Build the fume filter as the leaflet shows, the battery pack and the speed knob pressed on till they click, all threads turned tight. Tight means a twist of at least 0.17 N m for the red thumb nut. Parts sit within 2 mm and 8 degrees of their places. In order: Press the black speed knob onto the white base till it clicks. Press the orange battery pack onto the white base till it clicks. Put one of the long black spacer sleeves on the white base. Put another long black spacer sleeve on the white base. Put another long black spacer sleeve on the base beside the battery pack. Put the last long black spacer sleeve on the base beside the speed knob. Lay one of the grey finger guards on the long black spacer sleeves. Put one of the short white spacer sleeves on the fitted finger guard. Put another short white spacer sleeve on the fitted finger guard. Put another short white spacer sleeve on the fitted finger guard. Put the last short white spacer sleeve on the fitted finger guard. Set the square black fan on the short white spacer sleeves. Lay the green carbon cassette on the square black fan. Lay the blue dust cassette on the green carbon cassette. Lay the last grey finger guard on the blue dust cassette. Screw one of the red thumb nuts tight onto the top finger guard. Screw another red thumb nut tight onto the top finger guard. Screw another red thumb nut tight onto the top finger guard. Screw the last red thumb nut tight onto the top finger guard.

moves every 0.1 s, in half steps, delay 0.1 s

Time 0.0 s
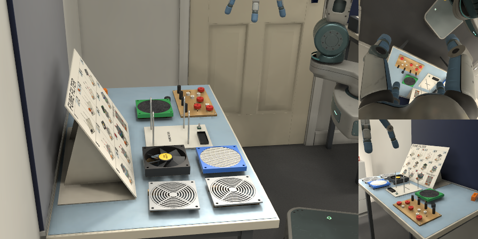C526 R566594656500600500484500401161t500407658i593500658m500593658r407500658e635545641

hold
B504500502
B513500507
B525500514
B537501521
B547501526
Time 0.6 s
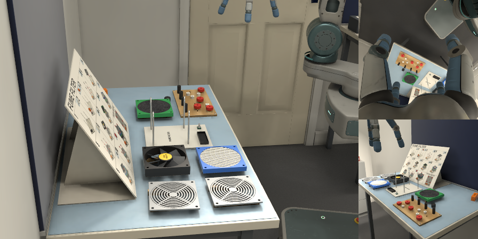C526 R560594654500600500486500401161t500407658i593500658m500593658r407500658e629545641

B554502529
R497500499 B560502532
B563502533
B562502531
B559502531
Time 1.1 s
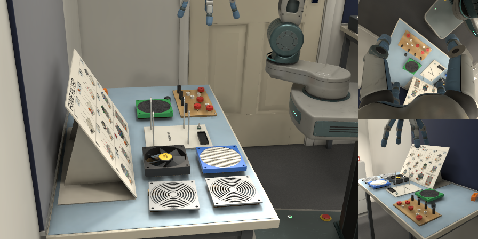C526 R521594642500600500499500400161t500407658i593500658m500593658r407500658e596545639

B554502528
B547501524
B537501518
R504500503 B525500513
B512500507
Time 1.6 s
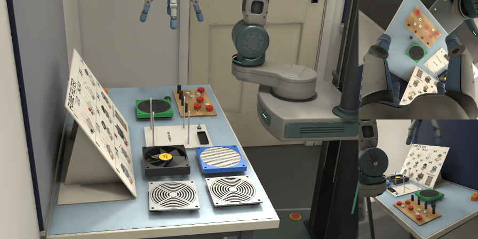C526 R493594630500600500508500400161t500407658i593500658m500593658r407500658e566545633

hold
hold
hold
hold
hold
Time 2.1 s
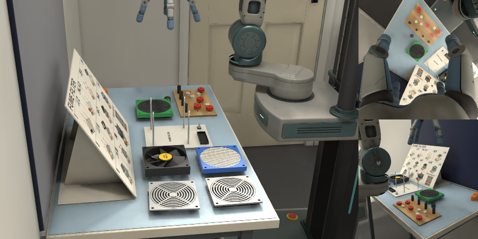C526 R492594629500600500509500400161t500407658i593500658m500593658r407500658e563545632

Rt500501500i499500500m500499500r501500500
R500508500500502500500t500512500i488500500m500488500r512500500
R499520503500504500500
R501536506500508500500t500511500i489500500m500489500r511500500
R500552509500514500500t500510499i490500499m500490499r510500499
R500566512500518500500t500511500i489500500m500489500r511500500
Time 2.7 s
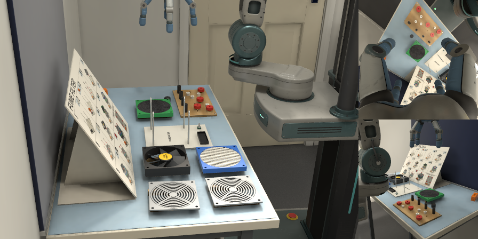C526 R492599630500600500506500400144t500419658i582500658m500582658r418500658e563545633

R499576514500522500500t500511500i489500500m500489500r511500500
R499578519501528502500t500512500i489500500m500489500r511500500
R500578521501532502500t500511500i489500500m500489500r511500500
R499578523500536500500t500511500i489500500m500489500r511500500
R499580523500538500500t500512500i489500500m500489500r511500500
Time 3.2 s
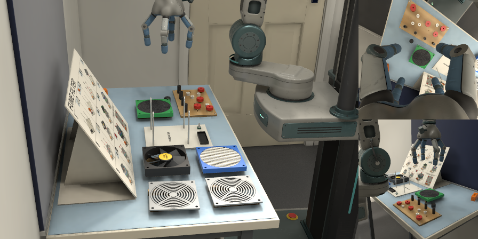C526 R492618634500600500483500401112t500436658i567500658m500567658r433500658e564545633

R498580526501540502500t500512500i489500500m500489500r511500500
R498578526501540502500t500512500i488500500m500488500r512500500
R499578523498538501500t500512500i488500500m500488500r512500500
R498578522498534501500t500512500i488500500m500488500r512500500
R499578519501530502500t500513500i487500500m500487500r513500500
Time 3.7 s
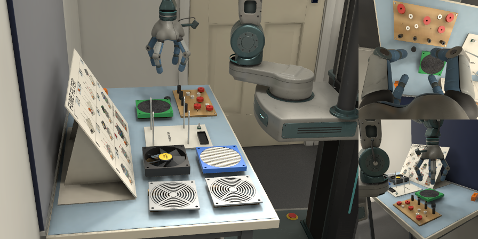C526 R492640641500600500449500414079t500453658i551500658m500551658r449500658e557545633

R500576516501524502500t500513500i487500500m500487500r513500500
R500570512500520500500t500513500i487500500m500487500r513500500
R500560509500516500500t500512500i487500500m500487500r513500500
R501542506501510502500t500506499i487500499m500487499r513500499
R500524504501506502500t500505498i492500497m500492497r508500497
